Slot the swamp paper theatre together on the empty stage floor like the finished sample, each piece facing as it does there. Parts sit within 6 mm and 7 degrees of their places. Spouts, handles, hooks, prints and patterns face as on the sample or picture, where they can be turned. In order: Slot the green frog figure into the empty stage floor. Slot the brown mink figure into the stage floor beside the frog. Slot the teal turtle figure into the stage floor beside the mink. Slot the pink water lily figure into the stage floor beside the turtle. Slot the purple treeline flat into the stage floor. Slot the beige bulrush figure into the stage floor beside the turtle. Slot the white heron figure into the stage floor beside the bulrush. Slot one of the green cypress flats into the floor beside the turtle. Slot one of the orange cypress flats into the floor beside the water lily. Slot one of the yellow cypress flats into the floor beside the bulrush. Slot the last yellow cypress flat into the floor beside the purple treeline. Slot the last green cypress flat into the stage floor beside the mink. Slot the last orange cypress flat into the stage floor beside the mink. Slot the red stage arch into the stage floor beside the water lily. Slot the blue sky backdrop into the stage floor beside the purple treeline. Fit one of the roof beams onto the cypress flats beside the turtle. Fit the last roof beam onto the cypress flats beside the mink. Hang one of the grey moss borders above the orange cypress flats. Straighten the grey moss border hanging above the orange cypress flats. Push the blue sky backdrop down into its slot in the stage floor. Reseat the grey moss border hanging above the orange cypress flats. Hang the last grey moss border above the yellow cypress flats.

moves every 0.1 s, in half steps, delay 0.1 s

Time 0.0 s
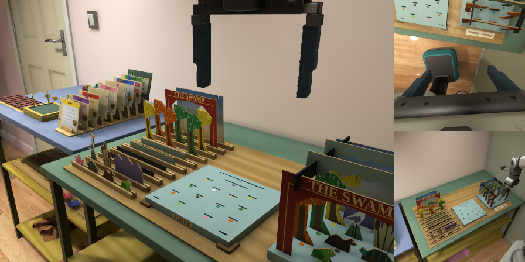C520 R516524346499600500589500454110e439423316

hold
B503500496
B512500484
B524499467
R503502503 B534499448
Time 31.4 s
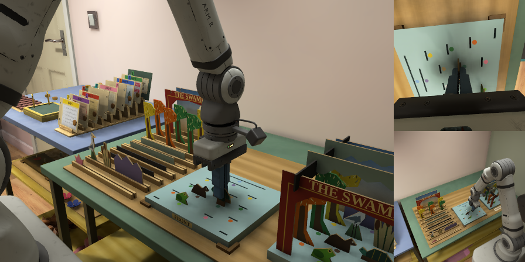C520 R511592402500600500433500426003e475454368

hold
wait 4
R501500499
R501504499
R500508500
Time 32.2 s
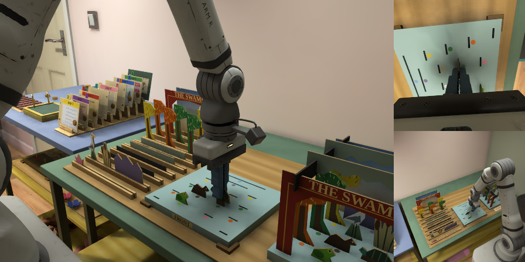C520 R511592402500600500433500426003e475454368

R500510500
R500510500
R500510500
R500510500
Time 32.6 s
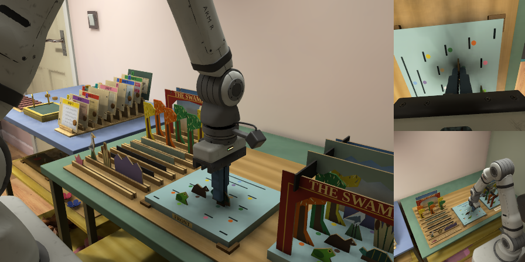C520 R511594402500600500433500426003e476455369

R500506500
hold
hold
R500502500500500500513
hold
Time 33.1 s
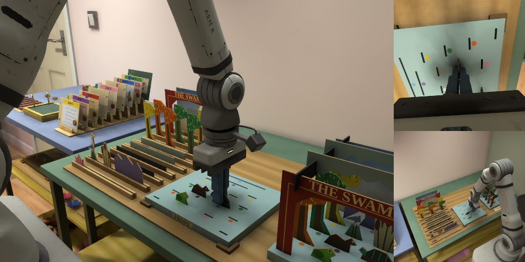C520 R511595402500600500433500426003e476456370

hold
hold
hold
hold
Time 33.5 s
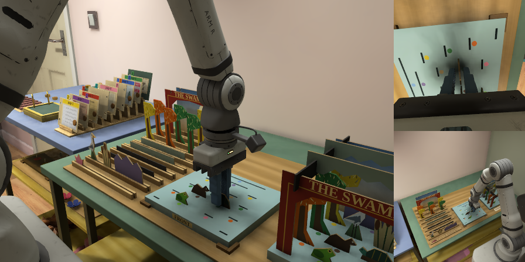C520 R511596402500600500433500426016e477456370

hold
R500480500
R497460500
R489434503
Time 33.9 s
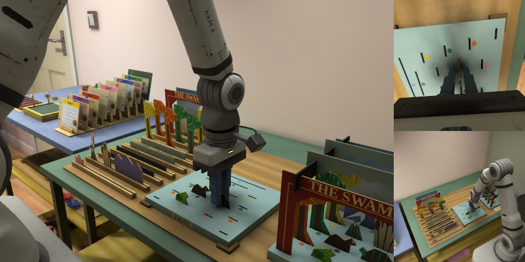C520 R511595402500600500433500426016e476456369

R472424510
R443438524
R410466537
R385492547
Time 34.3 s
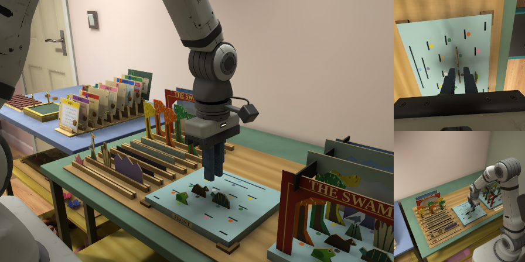C520 R506581404500600500433500426016e466449363

R373504552
R368510554
R367512555
R367512555
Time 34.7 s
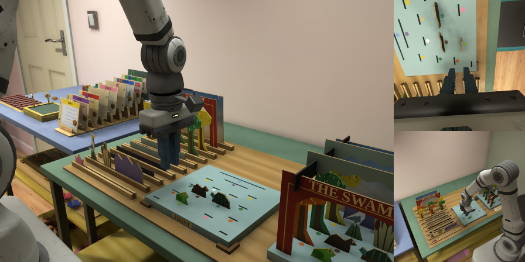C520 R482581414501600499433500426016e454447367

R366512554502500504500
R367514555
R367514555
R366514554
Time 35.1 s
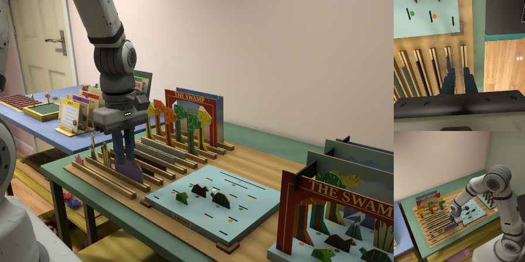C520 R455583425500600500433500426016e443448374

R367514552
R374514551
R386514549
R413510537
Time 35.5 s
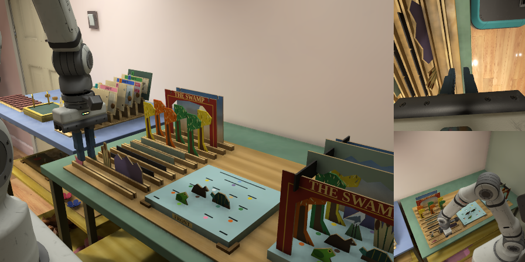C520 R430586436500600500433500426016e431452382

R442508523
R471504511
hold
hold
